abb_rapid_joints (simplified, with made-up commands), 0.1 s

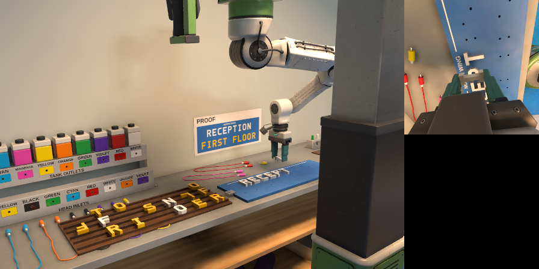R joints 105 86 -127 98 -101 54 -93, 524 -347 937, 0 0 -100, -100 -1 0, 49. Torso joints 605. Base. Camera -553 778 1406, 81 -54 -23, -56 -83 -2
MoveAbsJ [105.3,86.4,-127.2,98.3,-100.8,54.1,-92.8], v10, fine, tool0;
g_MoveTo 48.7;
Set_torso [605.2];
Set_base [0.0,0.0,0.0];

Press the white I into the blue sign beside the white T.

MoveAbsJ [106.3,85.7,-126.5,89.8,-95.6,53.5,-103.8], v400, fine, tool0;
g_MoveTo 38.8;
Set_base [0.0,-0.1,0.0];
